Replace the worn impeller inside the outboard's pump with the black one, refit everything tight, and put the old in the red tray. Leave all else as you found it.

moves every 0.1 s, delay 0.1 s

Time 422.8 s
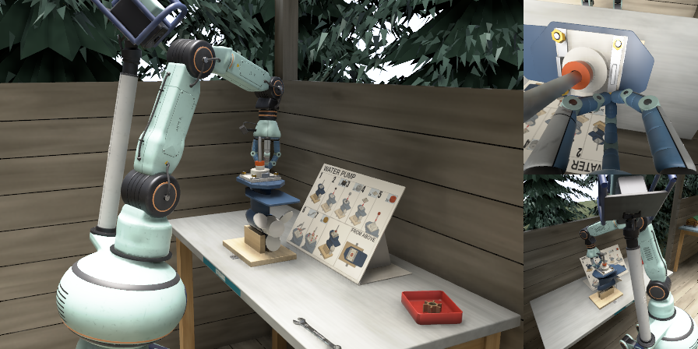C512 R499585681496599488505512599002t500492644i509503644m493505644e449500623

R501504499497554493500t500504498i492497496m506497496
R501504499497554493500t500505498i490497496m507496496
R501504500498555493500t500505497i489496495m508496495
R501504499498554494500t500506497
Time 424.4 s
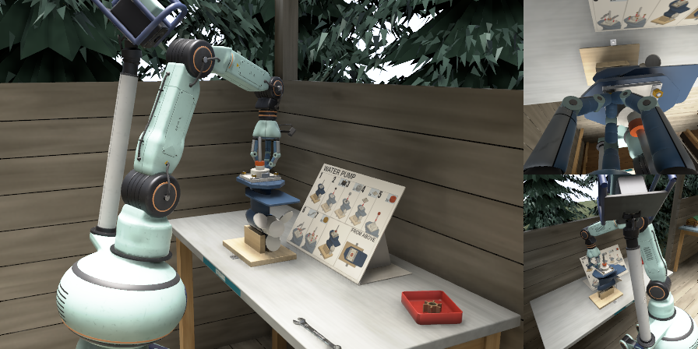C512 R499585681496599489477488403000t500494643i507504644m492506645e449499623

hold
hold
R501502499
R501501500499496500500t500500499i495497497m505496497
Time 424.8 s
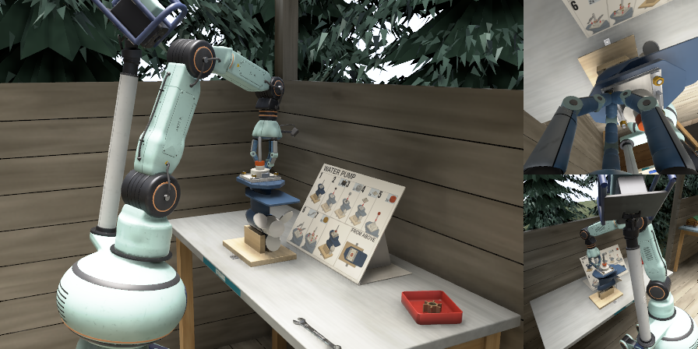C512 R499585681495599488459487409000t500494643i507504644m492506645e449500623

R501498501497478505500t500494502i502502500m498500500
R502496502495458510500t500489503i508505502m493503501
R502498502497448511500t500490503i509506503m492504502
R500500501501446510500m494503502
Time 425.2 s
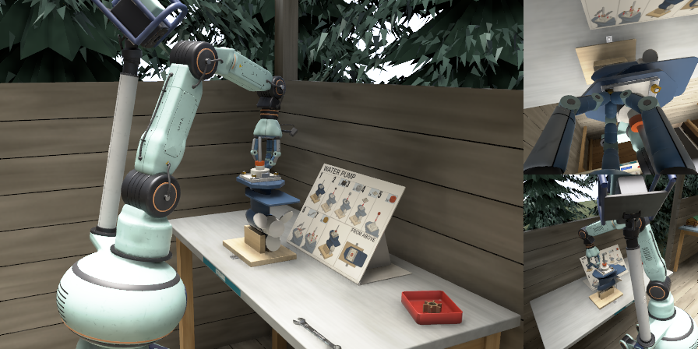C512 R499584682493598482492482402006t500488645i509505644m491506645e451501626

R499499500504445511500i503502501
R500499500504447511500
R501500500504447511500
R500500500504447511500
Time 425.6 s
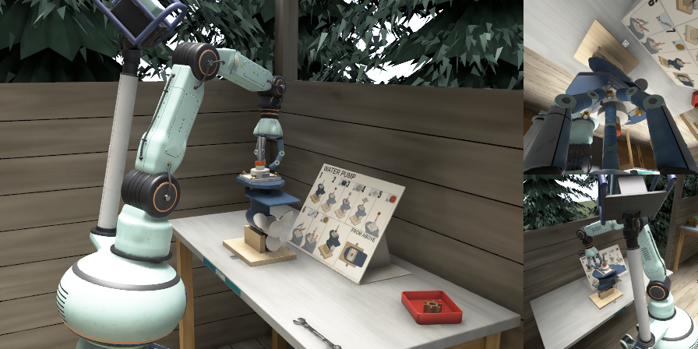C512 R499583682493598480568490427019t500482646i515509647m485508647e452502627

R500500500504447511500
R500500500504446511500
R500501500503446511500
R500500500503446511500
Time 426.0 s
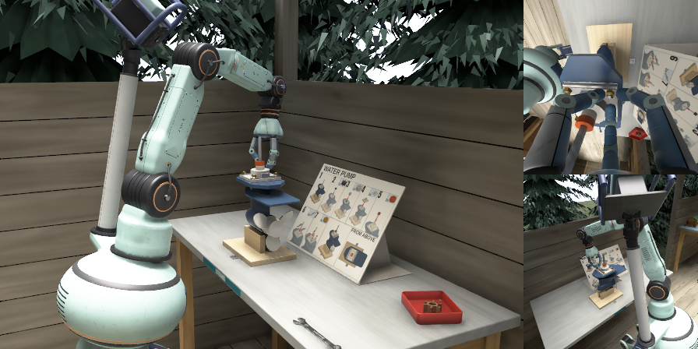C512 R499583682493598481600507500019t500482646i515509647m485508647e451501627

R500500500504446512500
R500500500504447512500
R500500500504447511500
R500500500504446511500
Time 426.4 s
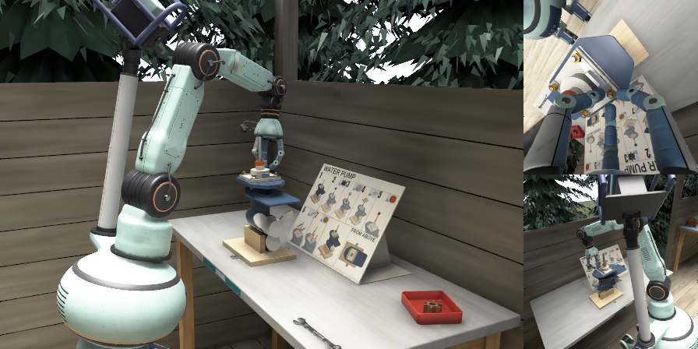C512 R499583682493598480566520573020t500482646i515509647m485508647e452502627

R500500500504445511500
R500500500504447511500
R500500500503447511500
R500500500504446511500
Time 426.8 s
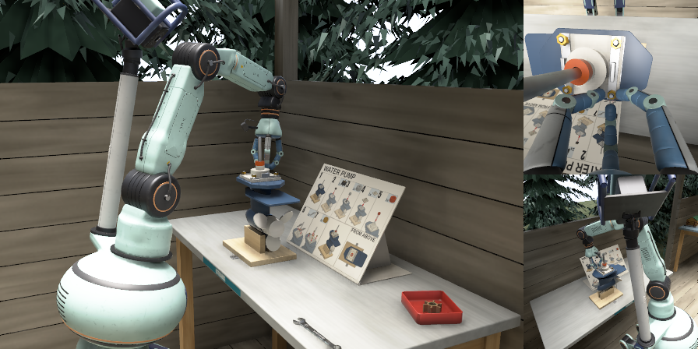C512 R499583682493598480489519598020t500482646i515509647m485508647e452502627

R500500500504446511500
R500500500504446511500
R500500500504447511500
R500500500504446511500
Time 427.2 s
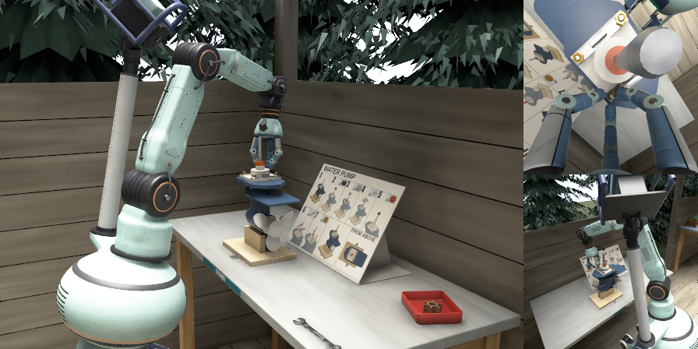C512 R499583682493598480419506559020t500482646i515509647m485508647e452502627

R500500500504445511500
R500501500505446510500
R499504499508447507500
R499507497510452505500
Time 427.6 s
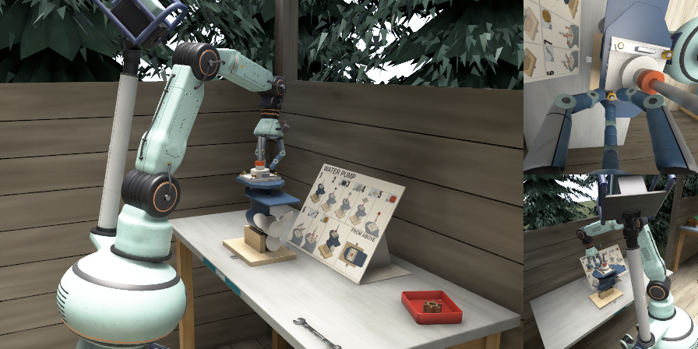C512 R499584682493598481402489481020t500482646i515509647m485508647e451501627

R499505497507470503500
R500502499503490501500
hold
hold
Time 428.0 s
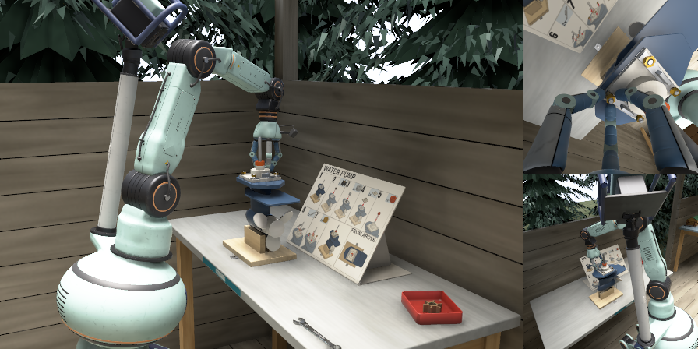C512 R499585681496599488422489439019t500482646i515508646m485508647e449500623

hold
Rt500505500i496498500m504498500
hold
Rt500505500i496498500m505498500
Rt500505500i496498500m500500499
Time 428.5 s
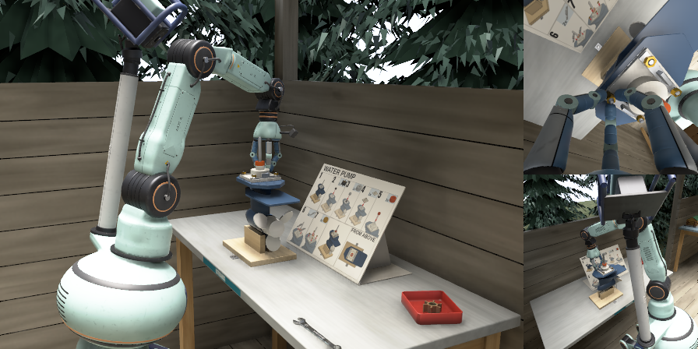C512 R499586681496599488422489439014t500486646i513507646m486508647e449500623

Rt500505500i500501500
Rt500502499i496498498m506497498
Rt500505497i491495495m512493495
Rt500509494i486492492m516491492
R500500500499512498500t500510494m516492491
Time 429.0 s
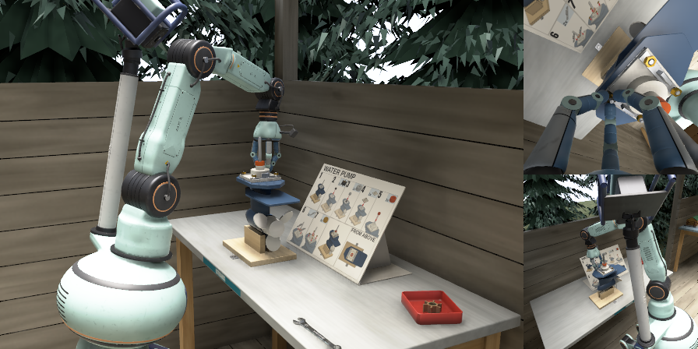C512 R499585681496599488422489439010t500488647i511506646m487506647e449500623

R500501500498534496500
R500502499498549494500t500504498i493499496m511498495
R501503499498555493500i492499496m508497496
R501503500496555493500i491498496m509496496
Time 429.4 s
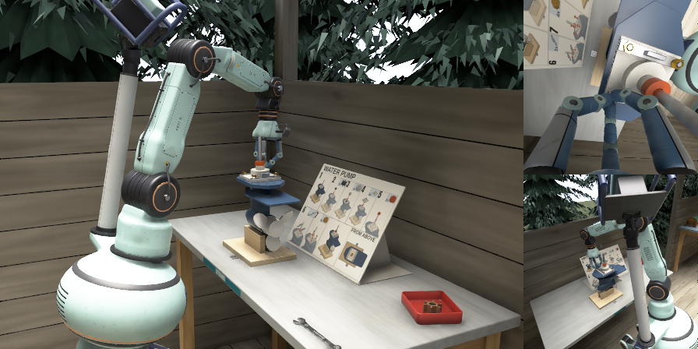C512 R499585681496599488400496498001t500494643i510502645m492505645e449500623

R501503500492554494500t500498501i495500498m504497498
R501503501491553494500t500499501i494500498m505497498
R501503500493554492500i493499497m506496497
R501503499497554491500t500502499i491498496m506496497
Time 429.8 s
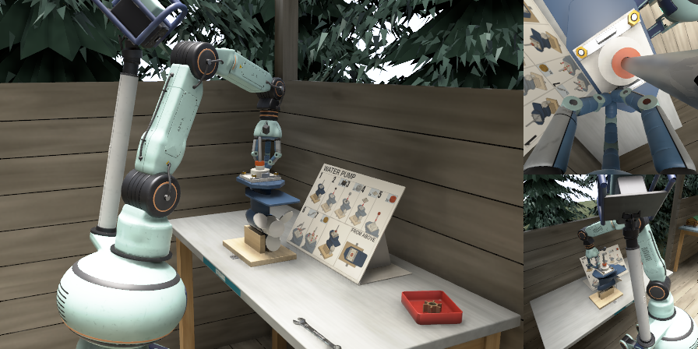C512 R499585682494598482423507563001t500493644i510502645m493505644e451501626

R500503498501554490500i490498495m507495496
R500503498503554489500t500504498i489497494m508495495
R500503499501555490500t500505498i488496494m509494495
R501504500499555493500
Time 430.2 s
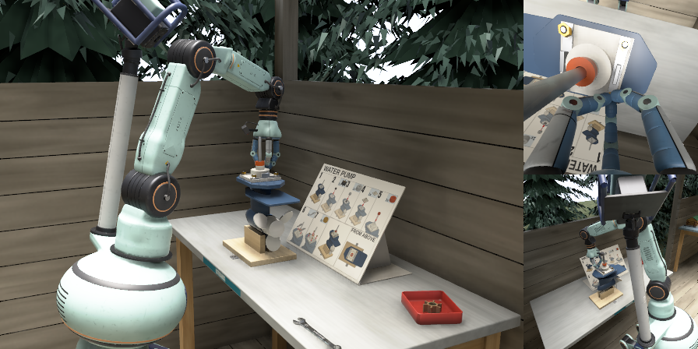C512 R499585681496599488494512599001t500493643i510502645m493505644e449500623

R501504500498556493500
R501504500498555493500t500502499i489497495m508495495
R501504500498554493500t500503499i487497494m509495494
R501505500497556494500
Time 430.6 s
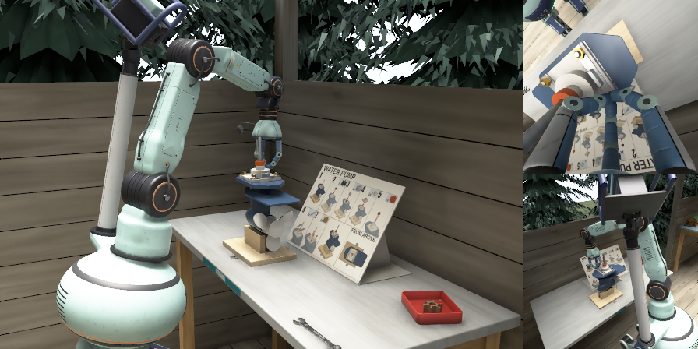C512 R499584681496599489570511571000t500495643i510502645m494504645e449499623

R501505500497555494500
R501505500498554493500
R500505500498556492500
R501506500498556493500
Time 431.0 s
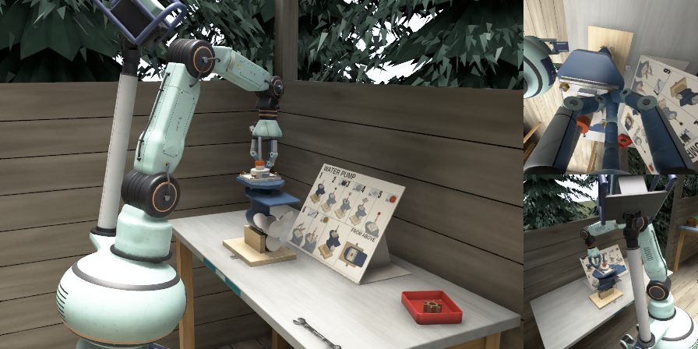C512 R499584681496599488600504496000t500495643i509503645m495505644e449500623

R501506500498554494500i488496493
R502506500497554493500t500502499
R502506500497555493500
R501506500497556493500t500501500i490497495m506494496
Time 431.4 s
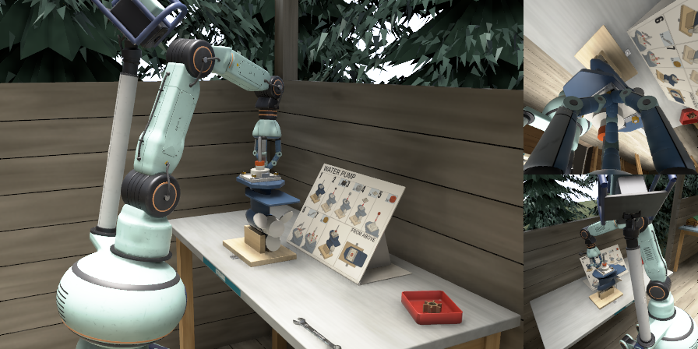C512 R499584681496599488566494425000t500495642i509503645m495505644e449499623

R501506500498556493500t500497502i496500498m501497499
R501506500498556493500
R501505500497554494500
R501505500498543495500t500498502
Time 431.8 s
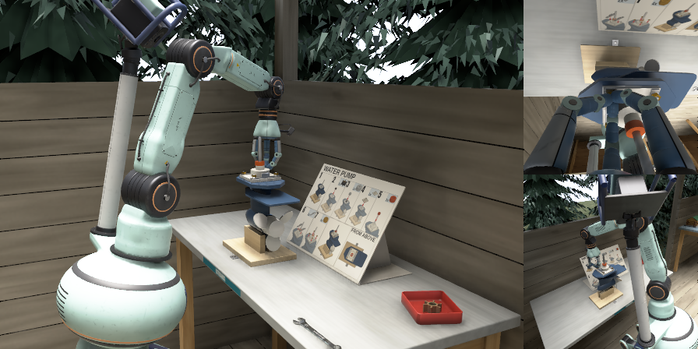C512 R499584681496599489488488401000t500494642i509503645m495506644e449499623

R501505500499521497500
hold
hold
Ri496499498m500496499
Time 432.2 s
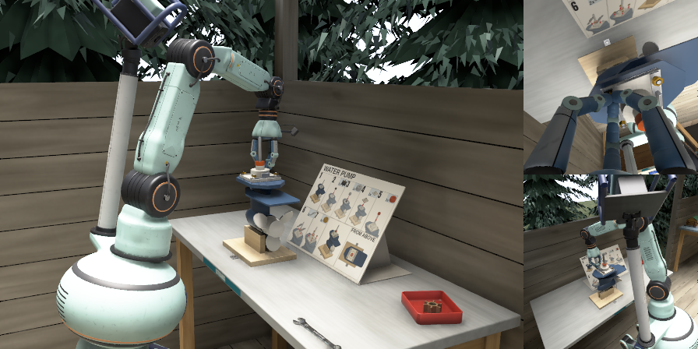C512 R499585681496599488460488409000t500495642i509504645m496507644e449500623

Rt500499501i499500500m500499500
Rt500499500i501501500m499500500
Rt500496500i503502500m497501500
Rt500495501m496501501
Ri502501500
hold
R500502500t500495502m496502502
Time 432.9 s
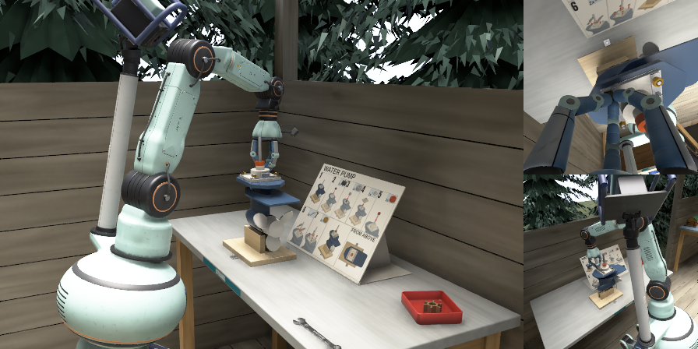C512 R499585681496599488460488409004t500493641i512505645m495508643e449500623

R500500500t500495503m495502502
R500496500t500495503
R500492501500496501500t500499501m495502502
R501492501499478504500t500499500i501501500m497500501
R501495501497458508500t500497502i502502501m497499502
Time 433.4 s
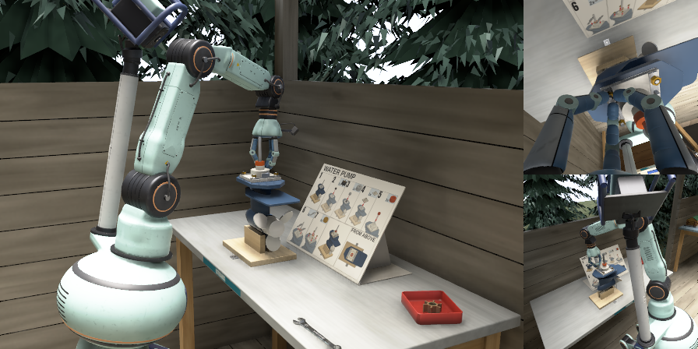C512 R499583681496599488462487408010t500488644i513505645m490510644e449499623

R502496502497449510500t500496502i502503501m497499501
R502497502499447512500t500496502m497499501
R504499500502449512500t500497501
R507500498505449513500m498500501
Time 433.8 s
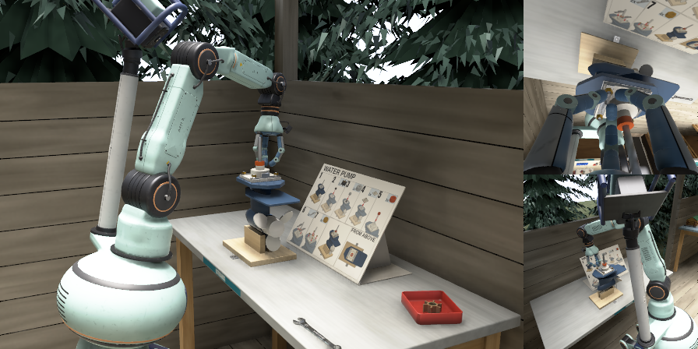C512 R499581682493598481532484407016t500485646i514508646m487509646e451501626

R509500497507449513500
R510500496508450513500
R511500494508451512500
R511500493509453511500
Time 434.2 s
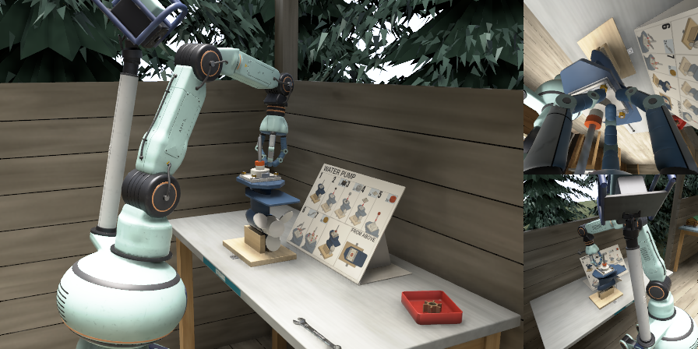C512 R503581681488598483589503455018t500483646i514508646m485509647e454502627

R511500491511453511500
R510500489512455510500
R509500487513454508500
R506500486514454507500
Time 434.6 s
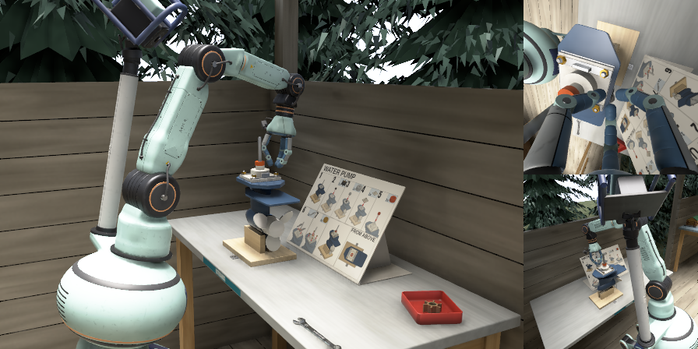C512 R507581677482598488595520526018t500483646i514508646m485509647e456503626

R504500485514454506500
R503500485515454504500
R501500486515454502500
R498500487515453501500
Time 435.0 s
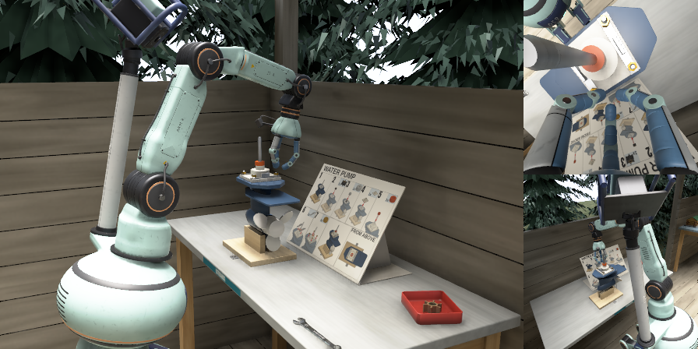C512 R510581671479598497553514584018t500483646i514508646m485509647e454501622

R497500488515451499500
R497500489514450498500
R497500491513450497500
R497501494513449497500
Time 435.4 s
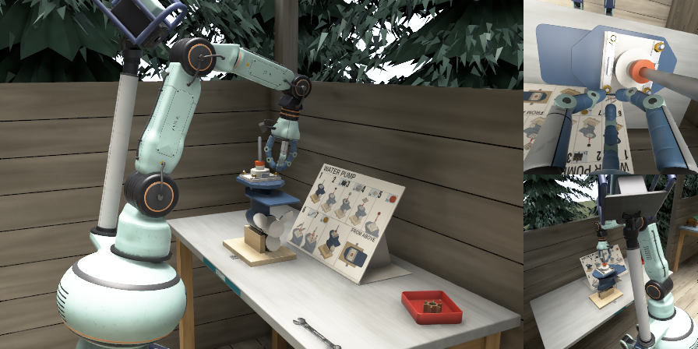C512 R509581666480598504484493598018t500483646i514508646m485509647e450499618

R497504496511448495500
R497507498508449493500
R498509500506450492500
R498509501505454493500
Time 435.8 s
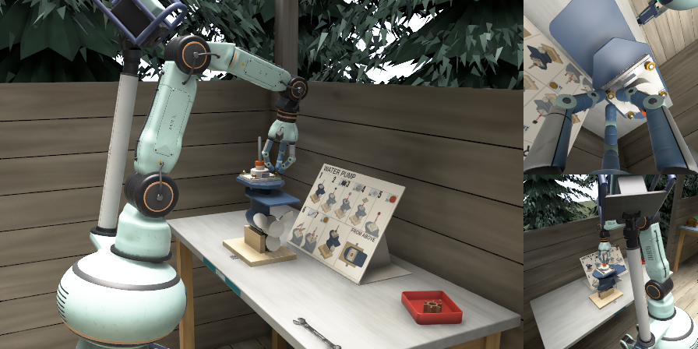C512 R508583664483598505419483556018t500483646i514508646m485509647e447498616

R499506500503471495500
hold
R500500500
R500500500500500500500
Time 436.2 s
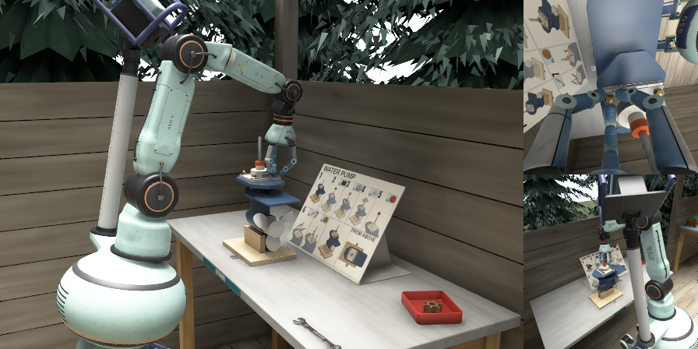C512 R507585664488599504402488515018t500483646i514508646m485509647e445497615

hold
R500500500
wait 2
Rt500504501i497498501m504497500
hold
Rt500505500i496498500m505497500
Rt500506500i495497500m501500500
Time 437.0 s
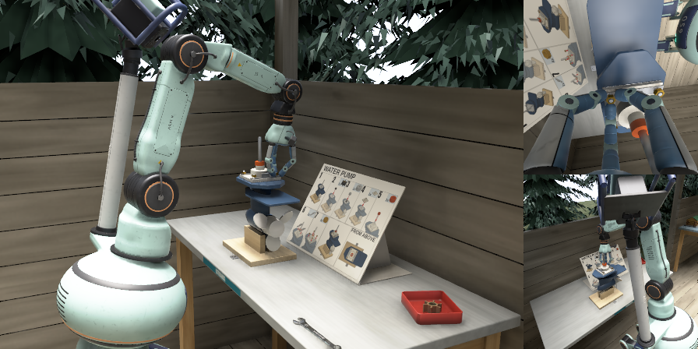C512 R507585664488599504402488515012t500486647i512507647m487507647e445497615

Rt500504499i495497499
Rt500504498i495497497m507496497
Rt500507495i490494493m513492493
hold
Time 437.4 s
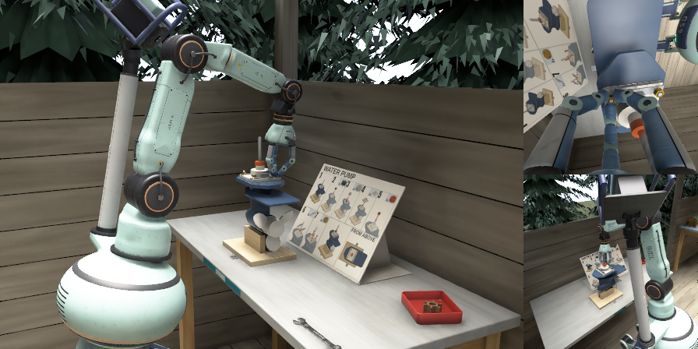C512 R507585664488599504402488515009t500488647i511506647m488507647e445497615

R500500500498512501500
R500500500496534501500m511494494
R500500500494548501500i490496495
R500500500494553502500
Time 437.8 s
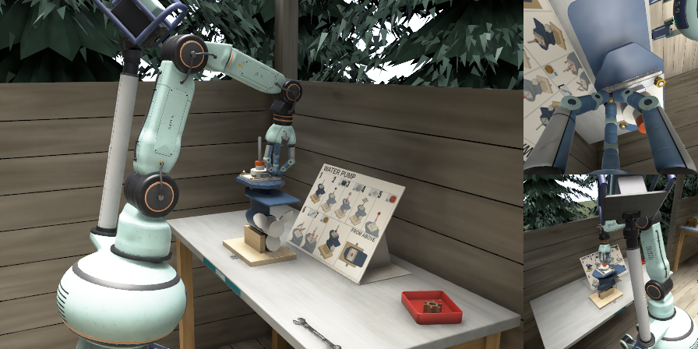C512 R507585664489599504417489555008t500489646i511505646m489507647e445497615

R500500500494555502500t500509496i488495493m512492493
R500500500494555502500t500510495i486494492m512490492
R500500500494554502500t500509496i487496493m510488493
R501500500493554502500t500510495i485500494m509483492
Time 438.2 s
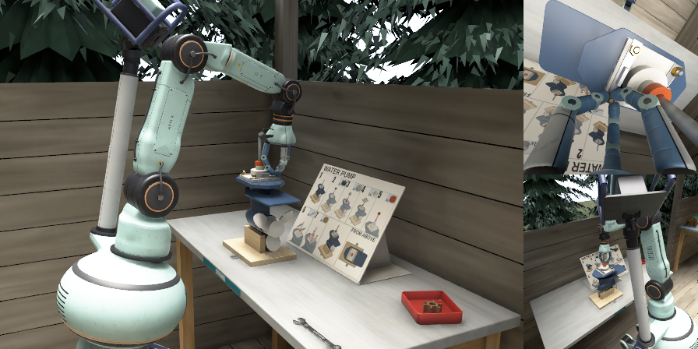C512 R507585664488599504476493597009t500488646i511501645m492512647e445497615

R502501500493553504500t500511494i486503495m507482491
R502502500494553509500t500510495i489505497m506484493
R502504499494553509500t500506498i493504499m505489495
R500505499492554507500t500501500i497497498m505500498
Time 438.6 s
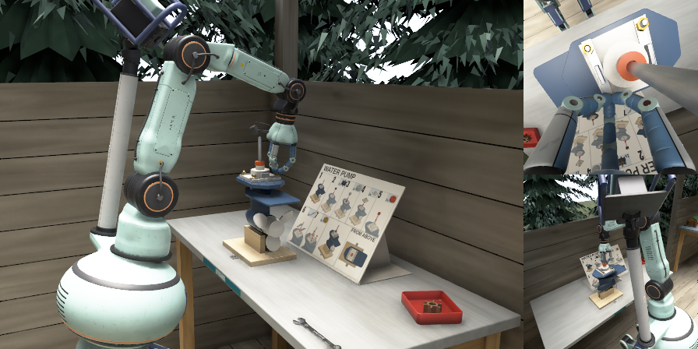C512 R508584664482598506561506579000t500493644i507505645m491502644e448498616

R499505499491554502500i495496498m506499498
R498505500489552497500i497497499m505500499
R498505500489553496500i496497498m505499498
R498505500491554499500i495497498m506498498
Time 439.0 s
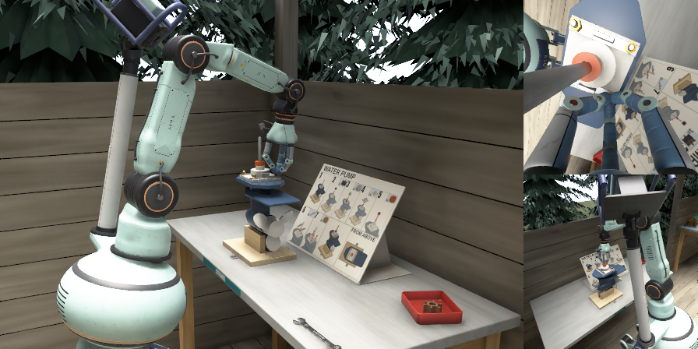C512 R508584664487599505597512520001t500493645i507504644m492503645e446497615

R499505499493553502500t500503498i494496497m508498496
R499505500493553503500t500504498i493496497m509497496
R499505500493553502500t500505497i492496496m509497495
R499505500494554502500t500506497i491495495m511496494
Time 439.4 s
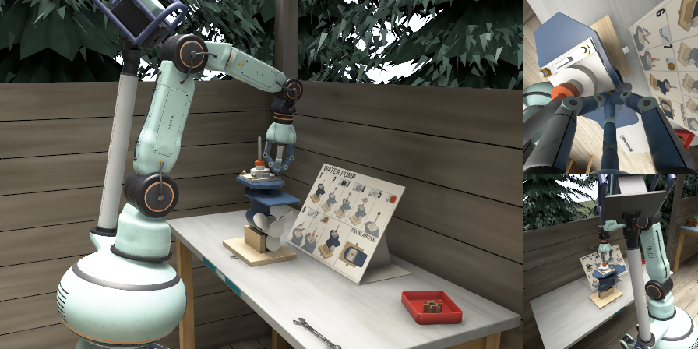C512 R508584664488599504581512442000t500492644i507504644m492503645e445497615

R499505500494554502500t500507497
R499505500493554502500i491494495
R499505501493554502500
R499505500494554502500
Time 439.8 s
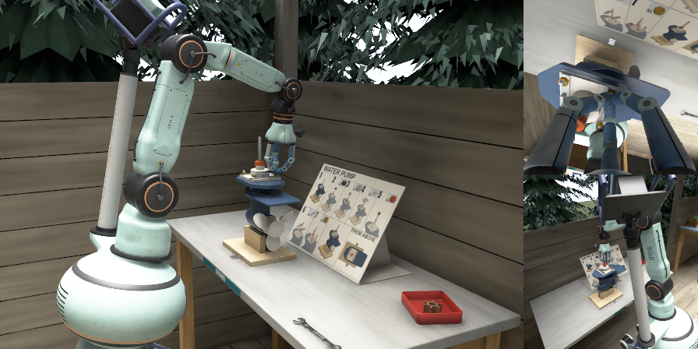C512 R507584664489599504513505401000t500493644i506505644m492503645e445497615

R500505500494555503500
R500505500494554503500
R500505500494542502500
R500505500497520501500
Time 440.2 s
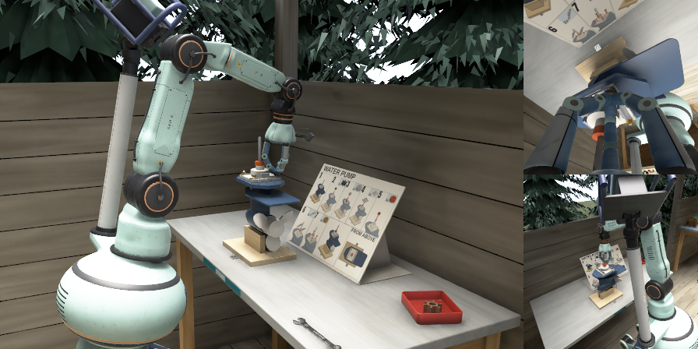C512 R507584664489599504438496422000t500494644i506505644m492504645e445497615

hold
hold
R500504500t500505497i491493494
R500502500500496501500t500501499i495495497m507497496
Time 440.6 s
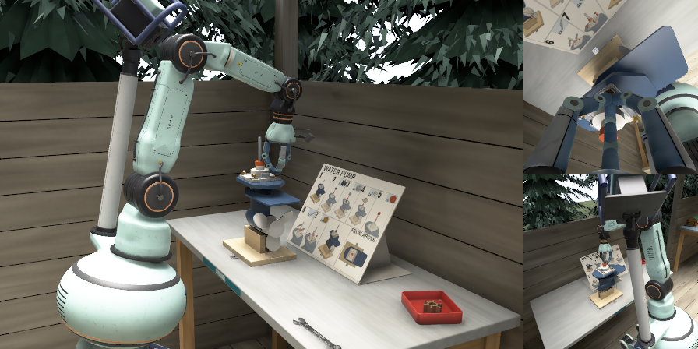C512 R507584664489599504430495429000t500494644i506506644m492504645e445497615

R501500500504477504500t500494501i503500500m499501499
R502498499509458506500t500490502i508503502m493505501
R503498500511449503500t500489503i509504502m492505502
R501499500511447499500t500494502
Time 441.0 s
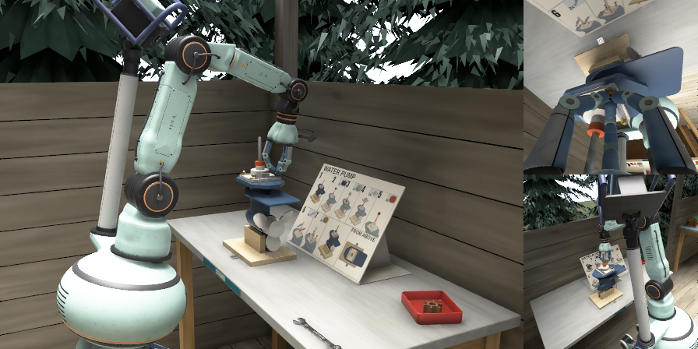C512 R508584664481598506466499406010t500486645i511506645m489506645e447498616

R500500500511446497500
R500500500511446497500
R500500500511445496500
R500500500511447496500
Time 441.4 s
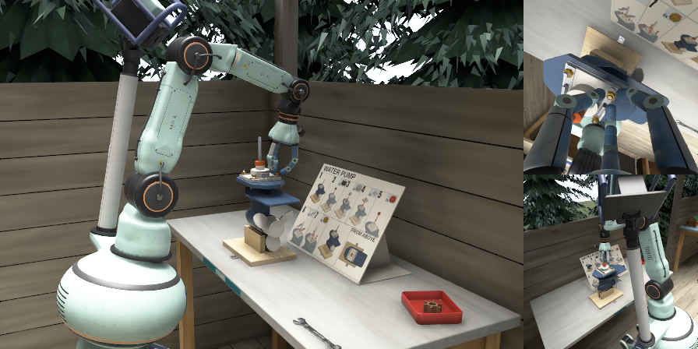C512 R508583664480598507545515412019t500482647i516509647m485509647e448498616

R500500500511446497500
R500500500511445497500
R500500500511446496500
R500500500511447496500
